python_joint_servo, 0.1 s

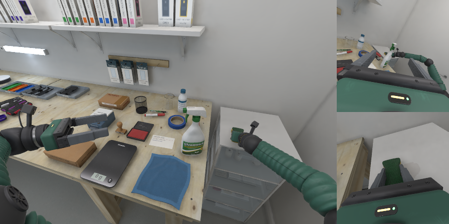R joints 21 55 51 76 80 -27 70, 801 -102 907, 83 8 -56, 9 -100 0, 45. L joints 102 5 28 109 73 112 78, 345 364 1185, 73 -68 -7, -65 -72 25, 110. Torso joints 485. Base. Head 23 36. Camera 112 37 1488, 74 32 -59, 40 -92 0
right.servo_j([0.359, 0.968, 0.887, 1.320, 1.397, -0.479, 1.220])
right.gripper.move(0.045)
left.servo_j([1.773, 0.080, 0.494, 1.896, 1.278, 1.953, 1.364])
left.gripper.move(0.110)
torso.move(0.485)
base.move(0.000, 0.000, 0.000)
head.move(0.408, 0.634)

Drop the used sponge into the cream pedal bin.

right.servo_j([0.411, 0.969, 0.890, 1.324, 1.431, -0.445, 1.161])
right.gripper.move(0.043)
left.servo_j([1.772, 0.079, 0.495, 1.897, 1.278, 1.951, 1.365])
